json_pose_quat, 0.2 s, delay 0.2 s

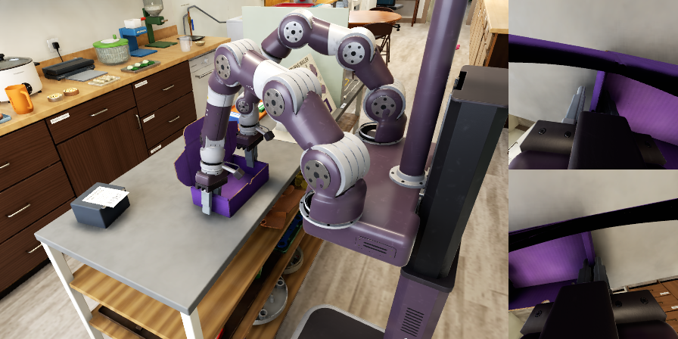R 457 -112 56, -1 -2 -100, 0 -100 2, 8. L 459 125 20, 0 21 -98, -1 -98 -21, 31. Base. Camera -114 739 673, 47 -71 -53, -85 -53 -5
{"right": {"position": [0.457, -0.112, 0.056], "rotation": [0.009, 1.000, 0.000, -0.004], "gripper": 0.008}, "left": {"position": [0.459, 0.125, 0.020], "rotation": [0.108, -0.994, 0.003, -0.001], "gripper": 0.031}, "base": [0.000, 0.000, 0.000]}

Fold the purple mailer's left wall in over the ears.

{"right": {"position": [0.457, -0.113, 0.056], "rotation": [0.012, 1.000, 0.000, -0.003], "gripper": 0.000}, "left": {"position": [0.458, 0.123, 0.032], "rotation": [0.109, -0.994, 0.003, 0.000]}}
